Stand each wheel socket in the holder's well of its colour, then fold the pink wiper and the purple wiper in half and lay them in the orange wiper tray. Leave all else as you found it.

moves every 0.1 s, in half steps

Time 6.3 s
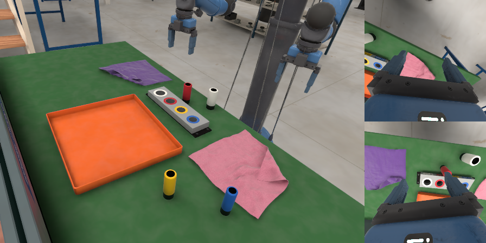C536 R505589503500600500582500443094e553550564 L604588441500600500582500443094e647552505

R500500500500500500471
R506502495498498501500
R516508488496496502500
R536518473493492503500
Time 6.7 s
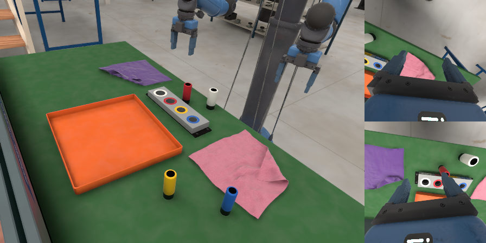C536 R507590501499600498583500445073e554551564 L604588441500600500582500443094e647552505

R556530454488486508500
R571536443483482510500
R577538438480482509500
R578540435480480509500
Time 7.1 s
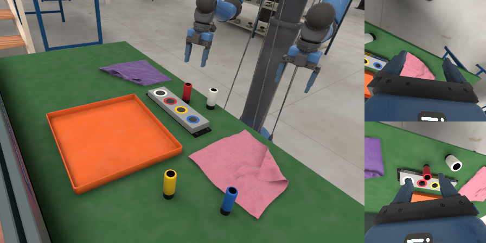C536 R523598488493599485590500456065e562553567 L604588441500600500582500443094e647552505

R578542435480480509500
R576540436481480507500
R574536440481482507500
R558530454485486505500
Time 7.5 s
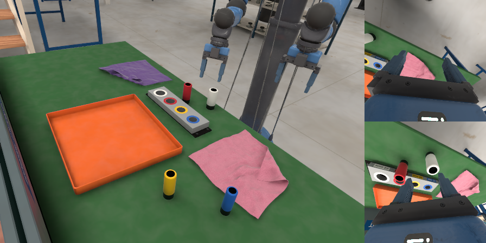C536 R539607475490595471595500470065e568555568 L604588441500600500582500443094e647552505

R539520469490490502500
R520508482494494501500
hold
R500500500
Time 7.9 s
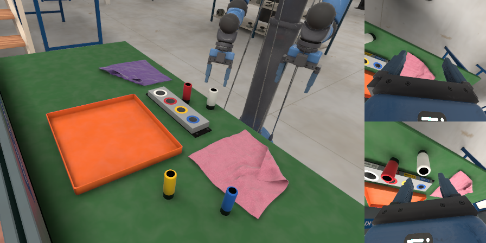C536 R543609472491594467596500473065e570555568 L604588441500600500582500443094e647552505

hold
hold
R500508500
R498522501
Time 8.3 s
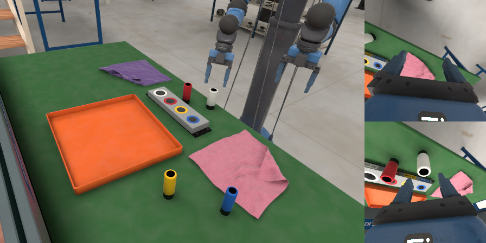C536 R543610472491594467596500473065e570555568 L604588441500600500582500443094e647552505

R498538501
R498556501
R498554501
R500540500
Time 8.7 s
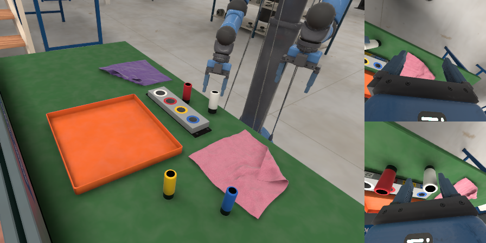C536 R543621472491594467596500473065e570554567 L604588441500600500582500443094e647552505

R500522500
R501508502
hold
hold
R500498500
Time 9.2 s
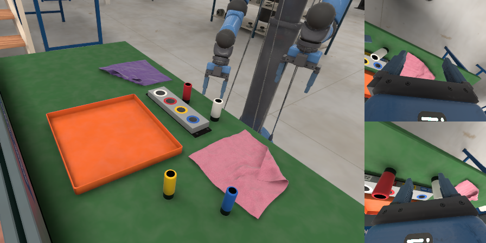C536 R543623472491594467596500473065e569554567 L604588441500600500582500443094e647552505

R500488500
R500474500
R501452497
R502436490
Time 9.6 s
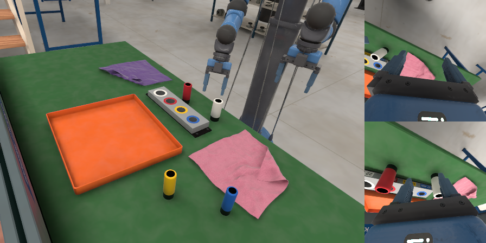C536 R543617471491594467596500473065e570555568 L604588441500600500582500443094e647552505

R506444460500498500500
R509464430500494500500
R511480418500494500500
R510490425500494500500
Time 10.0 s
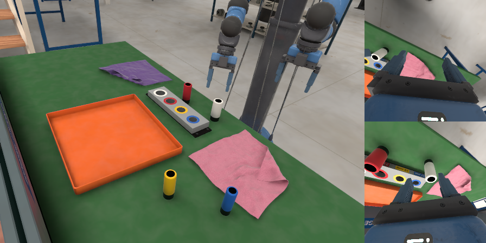C536 R544608459492594467597500476065e568550556 L604588442500600500582500443094e647552505

R506494447
R505494469500498500500 L501498502
R503496488
hold
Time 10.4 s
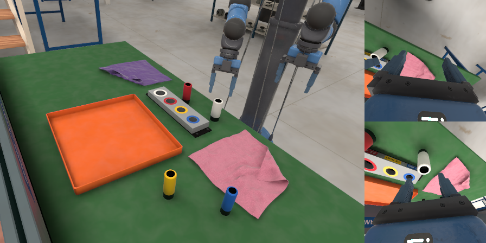C536 R545608450492594467598500478065e567545548 L604588441500600500582500443094e647552505

hold
hold
R500508500
R500520500
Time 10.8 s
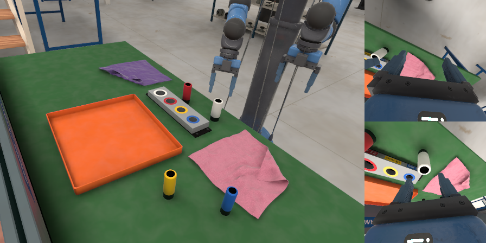C536 R545608451492594467598500478065e567545548 L604588441500600500582500443094e647552505

R500536500
R500548500
R499550503
R498544501
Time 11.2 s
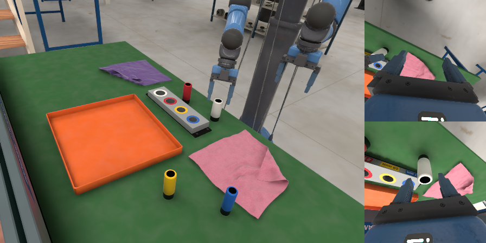C536 R545618451492594467598500478065e567544546 L604588441500600500582500443094e647552505

R500532500
R500520500
R500510500
hold
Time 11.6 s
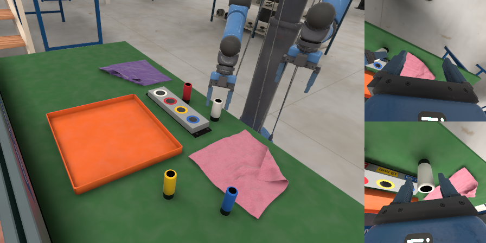C536 R545623450492594467598500478065e566543544 L604588441500600500582500443094e647552505

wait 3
R501500502500500500460
R503500501500500500460
R502498499500500500460
R500498500
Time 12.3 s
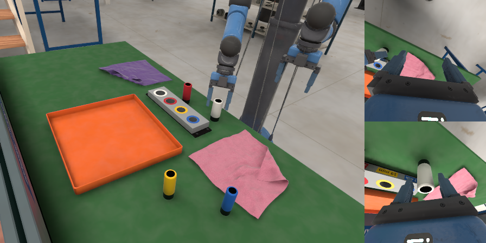C536 R545623450492594467598500478057e566543544 L604588441500600500582500443094e647552505

R498500501500500500460
R500500500500500500460
R500500500500500500490
R500500500500500500490
R500494500500500500490
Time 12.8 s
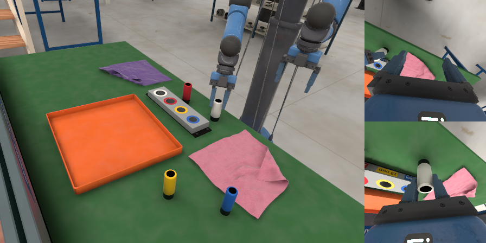C536 R545623450492594467598500478038e566543544 L604588441500600500582500443094e647552505

R500482500
R500458504
R499436518
R501430541500504500500
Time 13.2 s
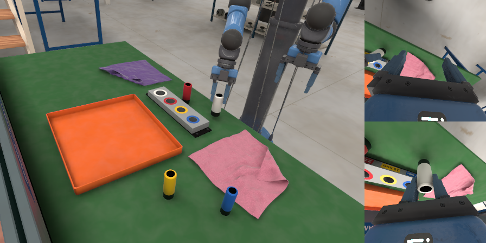C536 R545615452492594467598500478038e567546549 L604588441500600500582500443094e647552505

R500442568499506498500
R500460590499508498500
R501474598500508500500
R500482601500508500500
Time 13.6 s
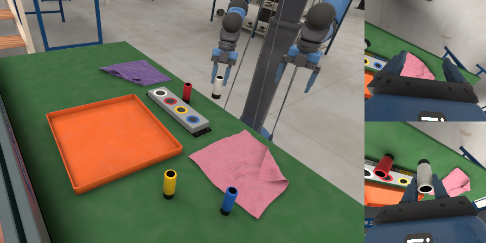C536 R545606470491594467596499473038e570554567 L604588441500600500582500443094e647552505

R499484599500508500500
R501484598500510500500
R502482600500510500500
R501482603500508500500
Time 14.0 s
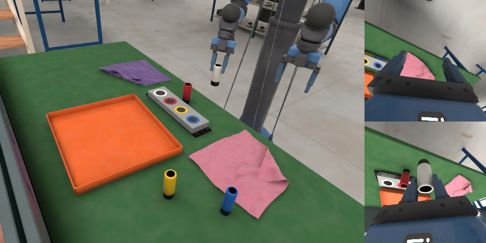C536 R546602492489594468594499466038e575559587 L604588441500600500582500443094e647552505

R500482601500508500500
R499484602500510500500
R500484601501510502500
R500484597501508502500
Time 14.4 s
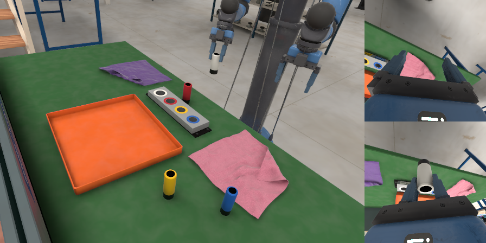C536 R546599514487594468592499460038e582559606 L604588441500600500582500443094e647552505

R501484588501508502500
R500486572500506500500
R500490548500504500500
R501494526
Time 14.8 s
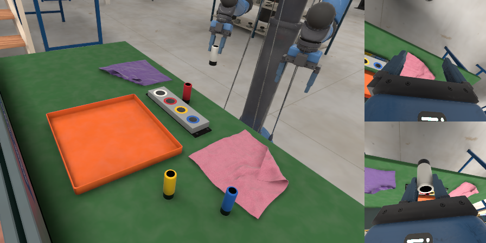C536 R546596530485594469590500456038e589556618 L604588442500600500582500443094e647552505

hold
hold
hold
hold
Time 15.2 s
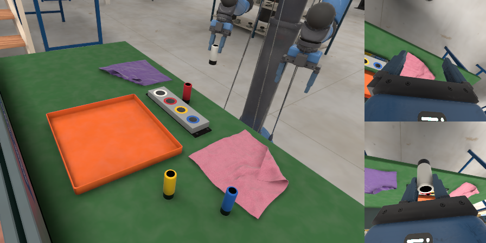C536 R546596530485594469590500456038e589555619 L604588441500600500582500443094e647552505

B501500500
B504500499
B508499498
B512499497
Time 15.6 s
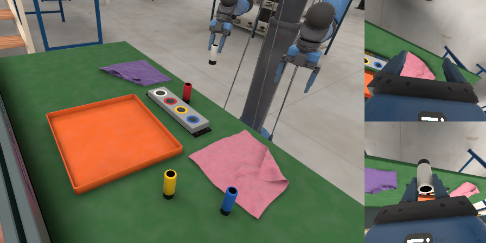C536 R545596530485594469590500456038e588555618 L603588441500600500582500443094e645552504

B517499496
B521499496
B524498495
B527498494
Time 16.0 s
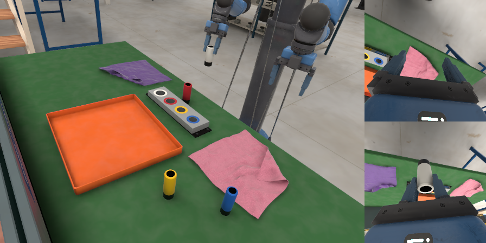C536 R538596524485594469589500455038e583555612 L596588434500600500581500442094e639552497

B530498493
B532497493
B534497492
B536497491
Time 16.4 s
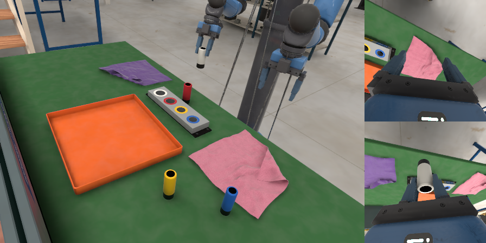C536 R528596515484594470588500453038e575555602 L583588424500600500580500440094e628552486

B538497491
R500498500 B539497491
B540497491
B540497491
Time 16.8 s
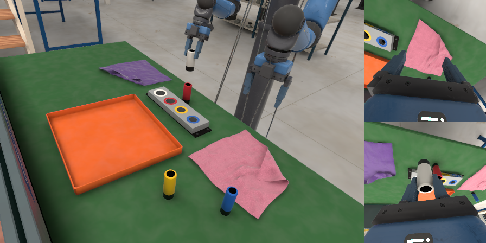C536 R515596505483594470587500450038e565555590 L568588412500600500578500438094e614552472

B539497492
B538497492
B537497492
B535498492
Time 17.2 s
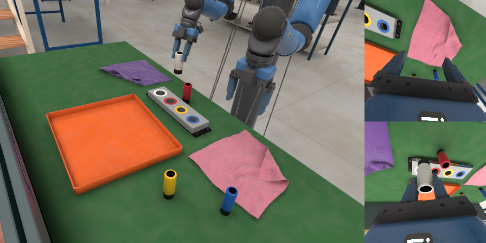C536 R502596494482594471585500448038e554555579 L552588400500600500577500436094e601552460

B533498492
B530498493
B528498494
B524498494
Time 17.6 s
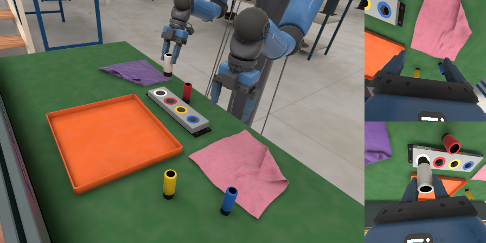C536 R492596486482594471584500446038e545555570 L540588391500600500575500434094e589552450

B521498495
B517499496
B513499497
B509499498
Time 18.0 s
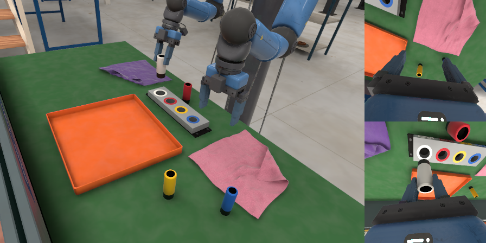C536 R485596482481594471583500445038e540555565 L532588386500600500574500433094e583552444

B505500499
hold
hold
hold
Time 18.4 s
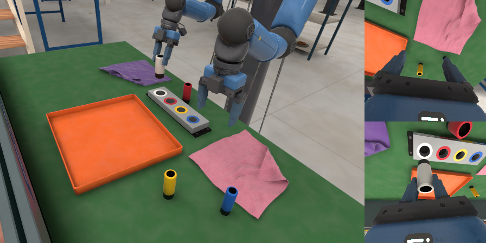C536 R485596481481594471583500445038e539555564 L531588385500600500574500433094e582552443

hold
hold
hold
R502508499
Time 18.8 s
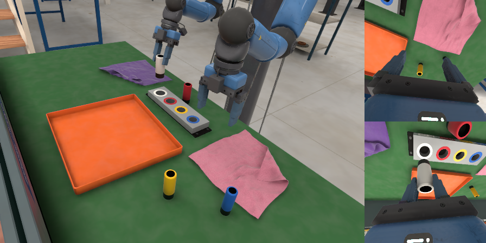C536 R485596482481594471583500445038e539555564 L531588386500600500574500433094e582552443

R504522500
R506538499
R508550498
R509542500
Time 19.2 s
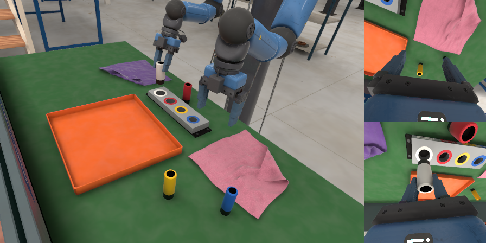C536 R486605481481594471583500445038e540555565 L531588386500600500574500433094e582552443

R505526502
R503512501
hold
hold
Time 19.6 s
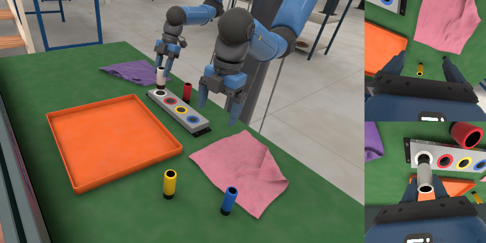C536 R486609481481594471583500445038e540555566 L531588386500600500574500433094e582552443

hold
hold
R500508500
R500520500
R500530500
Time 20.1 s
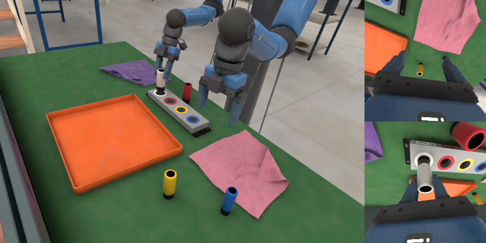C536 R486612481481594471583500445038e540555566 L531588386500600500574500433094e582552443

R502534499
R502532499
R500530500
R501526502
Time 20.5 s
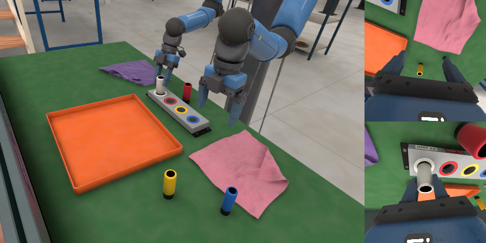C536 R486620481481594471583500445038e539555565 L531588386500600500574500433094e582552443

R501520502
hold
R501504502
hold
hold
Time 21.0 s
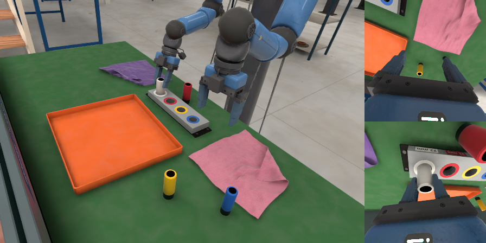C536 R486622481481594471583500445038e539555565 L531588386500600500574500433094e582552443

R500506500500500500515
hold
hold
hold
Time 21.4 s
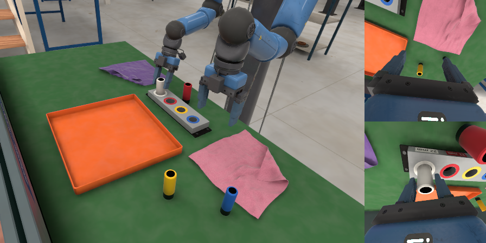C536 R486622481481594471583500445053e539555565 L531588386500600500574500433094e582552443

R500500500
hold
R501492502
R501480502
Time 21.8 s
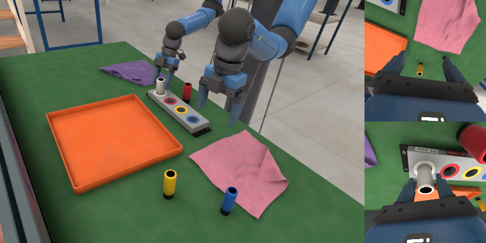C536 R486622481481594471583500445053e539555565 L531588386500600500574500433094e582552443

R504460500
R508436498500496500500
R525436497500488500508
R554458497502476499500
